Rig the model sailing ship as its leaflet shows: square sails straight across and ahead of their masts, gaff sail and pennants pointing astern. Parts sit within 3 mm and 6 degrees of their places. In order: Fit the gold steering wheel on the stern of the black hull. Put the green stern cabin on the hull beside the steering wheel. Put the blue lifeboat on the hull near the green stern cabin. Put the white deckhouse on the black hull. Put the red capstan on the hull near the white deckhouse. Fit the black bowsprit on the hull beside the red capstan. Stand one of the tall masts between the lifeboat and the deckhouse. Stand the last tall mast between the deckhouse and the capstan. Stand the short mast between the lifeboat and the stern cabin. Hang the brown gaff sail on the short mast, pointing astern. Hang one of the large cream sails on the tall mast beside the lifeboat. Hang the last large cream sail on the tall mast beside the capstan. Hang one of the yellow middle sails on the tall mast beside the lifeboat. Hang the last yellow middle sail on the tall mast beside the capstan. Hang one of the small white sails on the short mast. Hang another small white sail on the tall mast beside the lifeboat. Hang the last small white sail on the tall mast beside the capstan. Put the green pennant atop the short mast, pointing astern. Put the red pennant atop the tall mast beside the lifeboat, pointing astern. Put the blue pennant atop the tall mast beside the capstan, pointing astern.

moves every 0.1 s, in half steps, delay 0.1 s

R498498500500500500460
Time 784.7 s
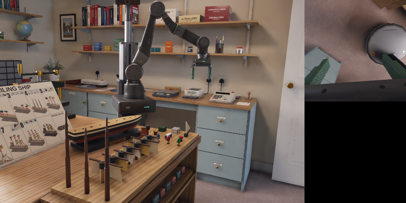C511 R580538671500600500405500469110e505427687

R492500490500498500460
R483504474498496500460
R469508455496492498500
R457510437496488498460
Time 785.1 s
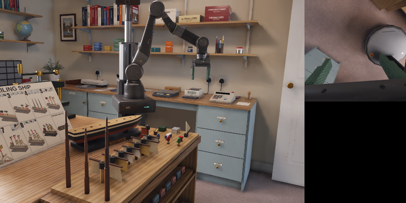C511 R578538667500600499406500467089e504427686

R446510423494486498460
R442514415494484498470
R440514413494484496500
R438514409494484496500
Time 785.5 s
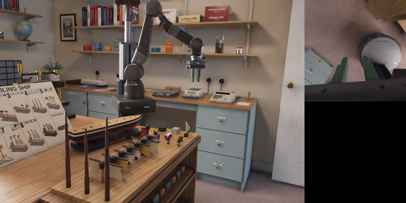C511 R567541651502600496410500457030e499426682

R438514409492484498500
R438514409492484498500
R440514411492484496500
R438514411494484496500
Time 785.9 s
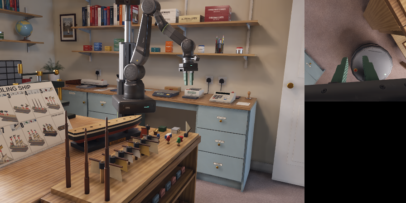C511 R554544631506600492416500446030e495425677

R440514409494482498500
R440514409492482498500
R440514411492484496500
R438514411494484496500
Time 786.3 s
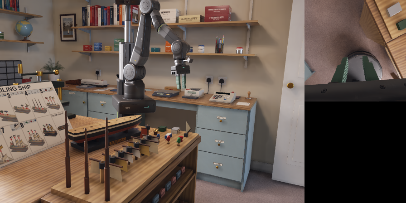C511 R541548612510599489423500436030e493425671

R440516409494484496500
R440516409494484496500
R440514411494484496500
R440514411494484496500
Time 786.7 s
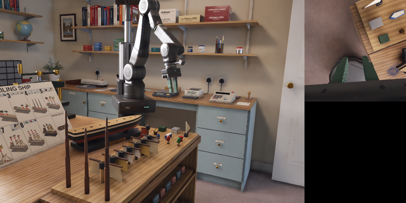C511 R529551593515598487432501427030e492427661

R442514411494484496500
R442514411494484496500
R440516413494484494500
R440520415496484494500
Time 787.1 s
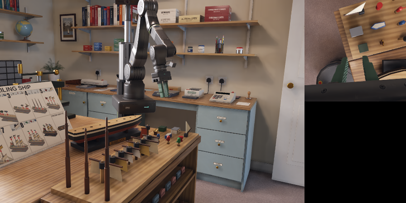C511 R515555571521597486442500418030e489432644

R446522421496484496500
R452524429496486496500
R461526441496488496500
R469528455496490496500
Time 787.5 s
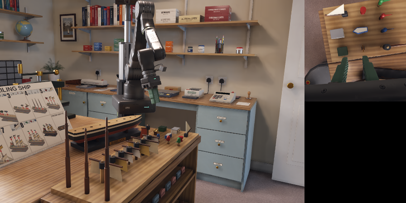C511 R505560557525596486451501413030e487437633

R479526472498494498500
R488522486498496500500
R496514496
hold
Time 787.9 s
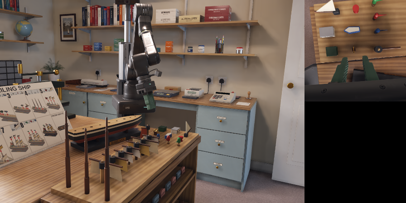C511 R501565551527595486455500411030e485442625

hold
R500498502
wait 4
R508514504
R516532504
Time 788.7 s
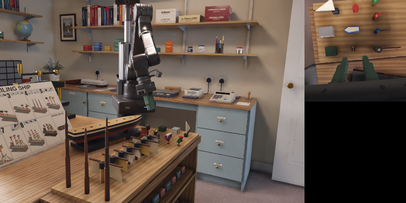C511 R501566551527595486455500411030e485443624

R516552504500498498500
R508564504
R502564502
R502554502
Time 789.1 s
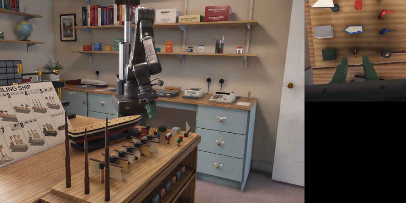C511 R504578552528595487456500410030e487448619

R500538502
R500526504
R500512502
R500504502
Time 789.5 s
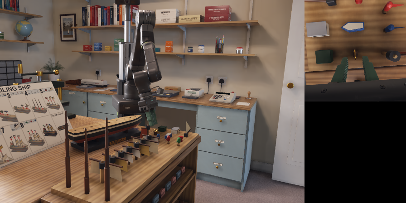C511 R504586552528595486456500410030e489453613

hold
hold
R502510500
R504522500
R506530498
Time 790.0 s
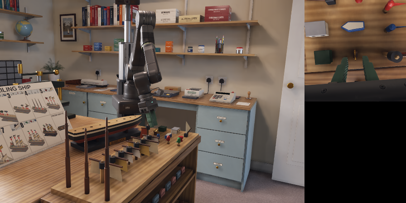C511 R504587552528595487456500410030e489454612

R508530496
R508526496
R508520498
R504514500
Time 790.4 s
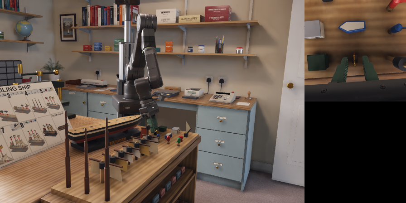C511 R506594550528595487456500410030e491459608

R502508502
hold
hold
R500498500500502500477
hold
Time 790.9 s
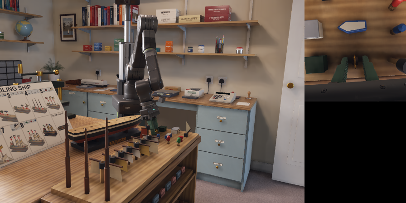C511 R507595550528595486456500410030e492460607

hold
hold
hold
hold
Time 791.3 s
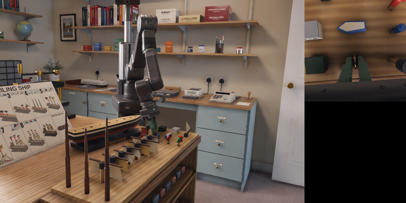C511 R507595550528595486455500411011e492460607

hold
R500500502500500500495
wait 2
R500490502
R500478502
R500472502
R500470502
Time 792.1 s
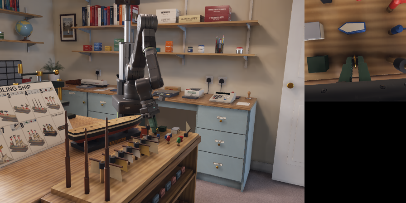C511 R507593550528595486455500411011e491458608

R496460500
R490448496500502500500
R474438487500504500500
R458434479500504500500
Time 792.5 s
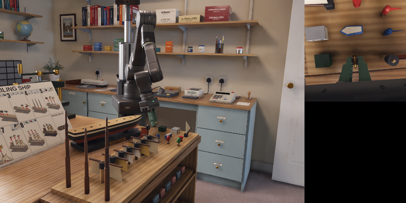C511 R505584550528595486454501411011e490453613

R441438469500506500500
R427446458500506500500
R417456454500506500500
R413464452500506500500
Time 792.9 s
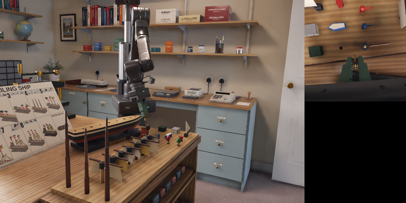C511 R492571542527595485451501413011e482449616

R413470452500506500500
R413472450500506502500
R413474450498506502500
R413474452498506500500
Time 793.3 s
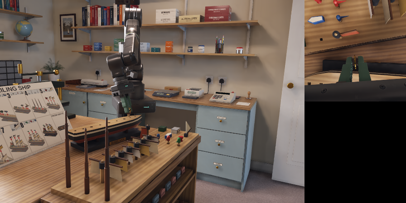C511 R473565531526595484447501415011e472451613

R411472452500506500500
R411472452500508500500
R413472450500508500500
R413474452498506500500
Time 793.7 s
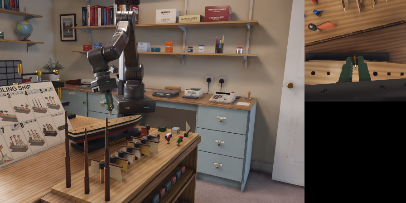C511 R454559520526595483442501418011e463455608

R413474452498506500500
R415476454500506500500
R423484456500506500500
R431492460
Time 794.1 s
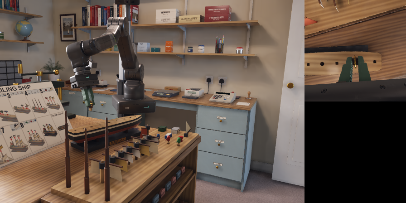C511 R435554509525595482439501421011e453464602

R445502469498504502500
R456510477498504502500
R474516487
R488516496500502500500
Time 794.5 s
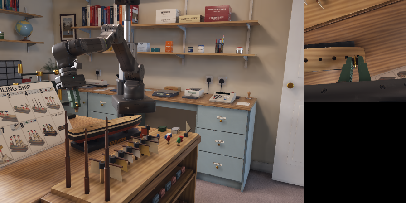C511 R424556503524595481437500422011e447474597

R498510500
hold
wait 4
R504496502
hold
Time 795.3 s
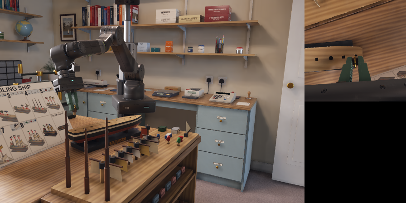C511 R423558502524595481436501423011e446476596

hold
hold
R502508504
R502520506
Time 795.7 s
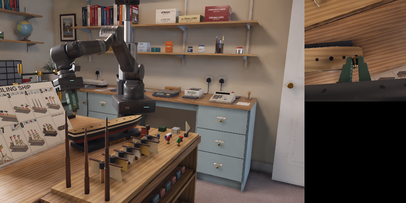C511 R423558502524595481436501423011e446476596

R502536504
R502548504
R502548502498502500500
R502538502
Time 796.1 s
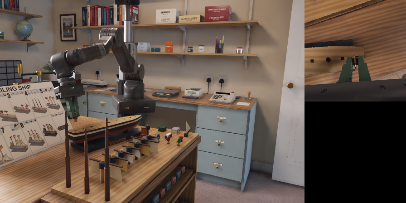C511 R423567503525595481436501423011e446479594

R500528504
R502522504
hold
R502500500
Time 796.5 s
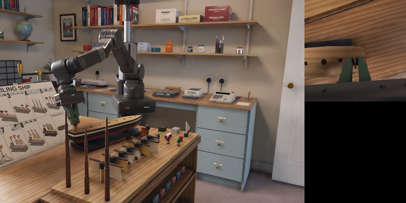C511 R423573503524595480436500423011e445481593

hold
hold
hold
R500502504
R498506502
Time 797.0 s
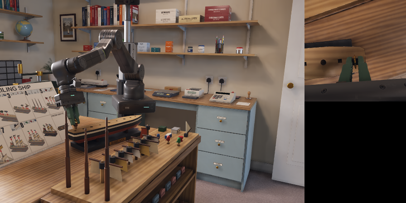C511 R423573503524595480436500423011e445481593

R498508502
R500508502
R502506506
hold
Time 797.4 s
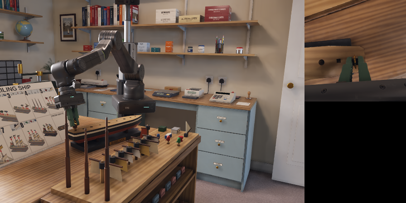C511 R423575502524595480436500423011e445482593

R502500502
R502500498
R504500500
R504500504
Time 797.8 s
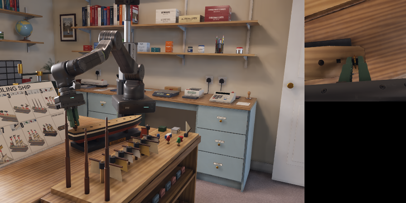C511 R423575502524595480436500423011e445483592

R500500504
R496500502
R498504502
R502506504
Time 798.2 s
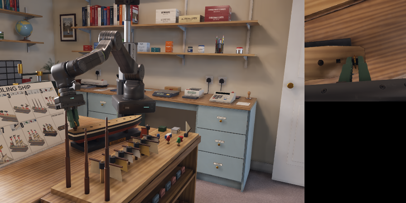C511 R423576502525595480436500423011e445483592

R502508502
R502508502
hold
R502500502
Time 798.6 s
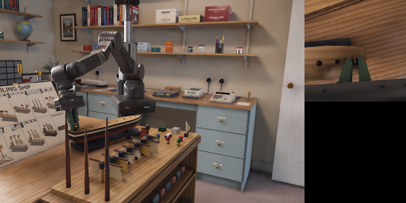C511 R423578503524595480436500423011e445484592

hold
hold
hold
R502498502500500500515
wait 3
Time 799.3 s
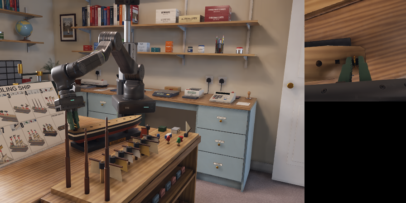C511 R423578503524595480436500423023e445484592

R500494502
R500480504
R502462504500500500524
R504446504500502500500
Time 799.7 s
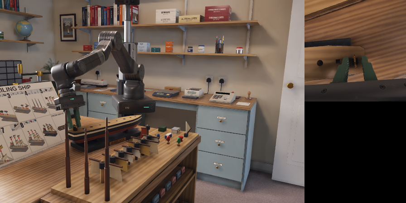C511 R423576503524595480436500423036e445483592

R510440508502506502500
R535448527504516504500
R563464545504526504500
R581480558504532506500
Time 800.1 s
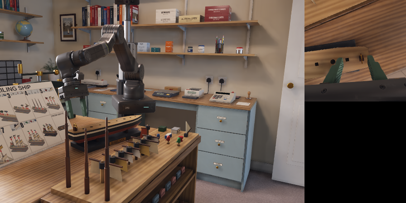C511 R428565506521596480430500429050e448474596

R585494562506534506500
R589502564508534504500
R589506564508534504500
R589508564508532504500
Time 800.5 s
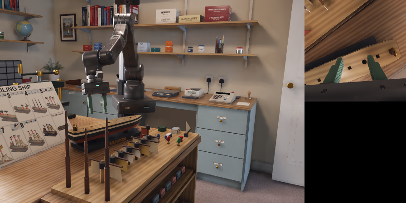C511 R446564519512597479414500449050e460459606

R589508566508532502500
R589508566508534502500
R589508564508534502500
R591508564508534502500
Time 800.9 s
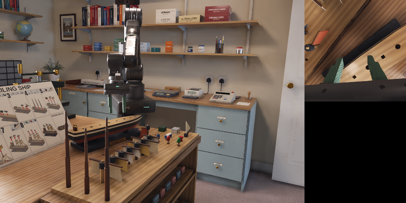C511 R465566532505598483404500472050e472451613

R589510566508534502500
R589508566508534500500
R589510566510534498500
R589510564510534498500
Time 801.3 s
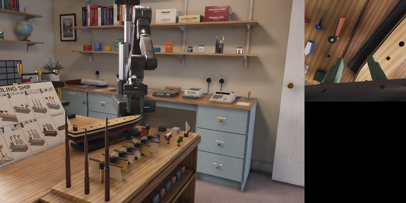C511 R484568546500599488400500497050e484446619

R589512564508534500500
R589518564508532498500
R585526562508532498500
R573538554508530498500
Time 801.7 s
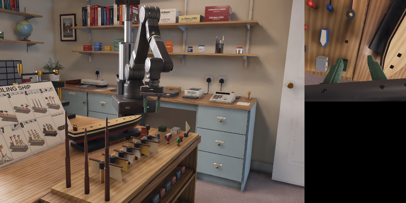C511 R503572559499600494402500521050e494445624

R561546545506528496500
R541550533506524496500
R526546521504518496500
R512538508502514498500
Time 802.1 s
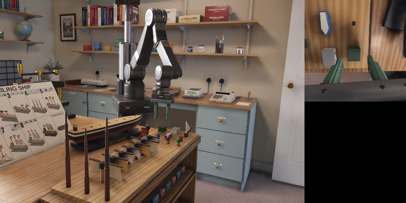C511 R515582568499600499408500540050e503449624

R504526504502508498500
R500512502502504498500
hold
hold
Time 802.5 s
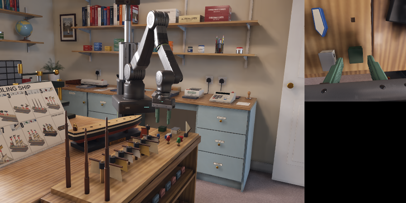C511 R516587568500600500411500545050e506452621

R500500502
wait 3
R496500500
hold
hold
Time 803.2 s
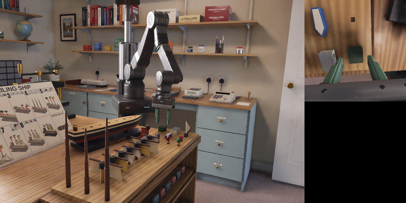C511 R516587568500600500411500545050e506452620

R500498502
hold
R498508502
R498524502
R498534502
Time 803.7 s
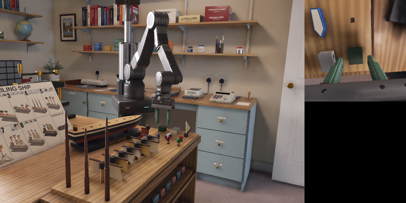C511 R516589568500600500411500545050e506453620

R498534500
R498526502
R500516502
R500506502
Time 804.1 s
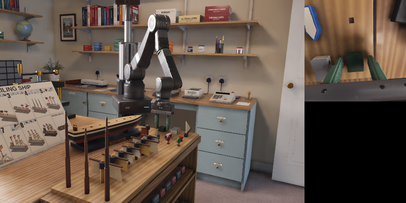C511 R515595568500600500411500545050e508457616

hold
R498498500498500500473
hold
hold
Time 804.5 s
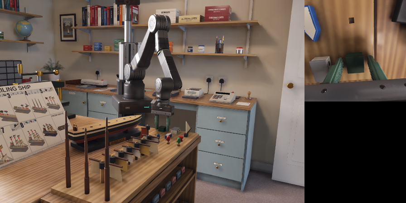C511 R515596568500600500411500545050e508458616

hold
hold
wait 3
R500488502
R500478502
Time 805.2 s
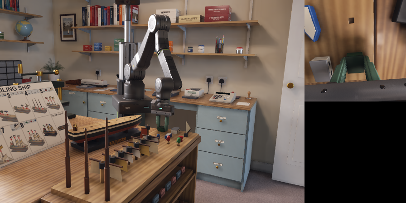C511 R515596568500600500411500545033e508458616

R498472502
R498468502
R494456498500502500500
R486446494502504500500
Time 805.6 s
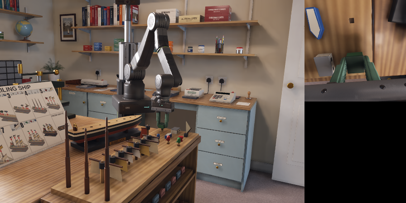C511 R515591568500600499411501545033e506454619

R468440479500504500500
R449440467500504500500
R431448456500506500500
R419460446500506500500
